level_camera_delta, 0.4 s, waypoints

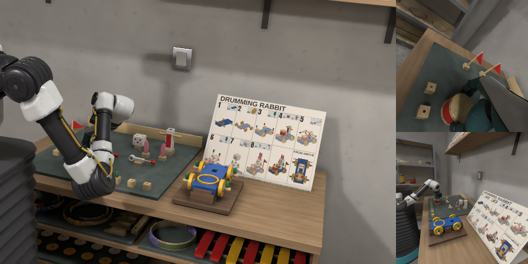R -310 618 1500, -1 100 1, -81 -1 59, 51, tips 15 14 125, 24 80 125, 6 80 125, -10 40 58, -21 40 52. Base. Camera 690, 3 32 95, 100 -9 0

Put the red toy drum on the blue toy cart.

R590470480499501500486t502522496i499489498m500489497r499502498l500501499 B500500500
